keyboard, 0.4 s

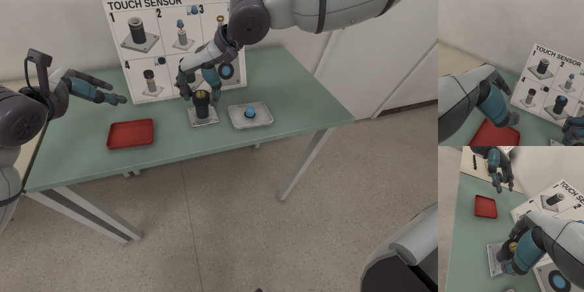R -56 361 461, 0 100 0, -92 0 38, 65, tips 22 15 153, 29 100 155, 6 101 154. L -288 318 427, 53 64 56, 71 3 -70, 32, tips 21 -22 153, 21 -95 154, 8 -54 93. Base. Camera 442, 0 79 61, 100 0 0

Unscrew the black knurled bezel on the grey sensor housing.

R> w3 e27 x1
